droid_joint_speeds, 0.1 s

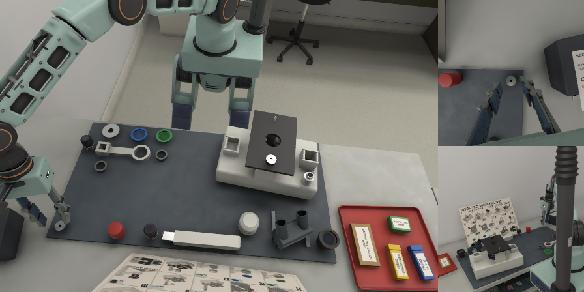R joints 34 62 4 51 6 59 -52, 652 -340 68, 20 6 -98, 29 -96 0, 44. Torso joints 357. Base. Camera 862 56 767, -56 -1 -83, -9 99 5

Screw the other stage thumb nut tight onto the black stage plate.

[-0.02, 0.19, 0.00, -0.10, 0.00, -0.09, 0.00, 0.68, 0.000, 0.000, 0.000, 0.00]
